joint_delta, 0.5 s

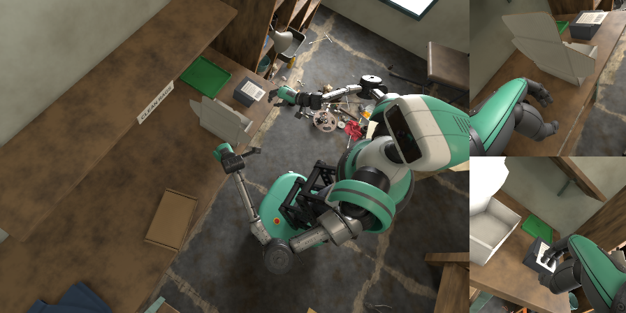R joints 41 54 -53 129 10 -73 67, 502 -155 947, 34 1 -94, 94 -1 34, 17, tips 15 31 124, 24 63 125, 6 63 125, -10 40 66, -22 39 60. L joints 52 61 -42 104 80 -70 6, 505 230 971, -17 -10 -98, -86 50 9, 34, tips 15 -22 124, 23 -71 125, 6 -71 126, -10 -40 66, -21 -39 60. Torso joints 279. Base. Camera 371 610 1965, 11 -37 -92, -82 -56 13

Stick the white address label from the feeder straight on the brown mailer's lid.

R500500500499500501500501t500500500i500500500m500500500r500500499l500500499 L502497498498498498501501t500500500i500500500m500500500r500500500l501500499 B507482504
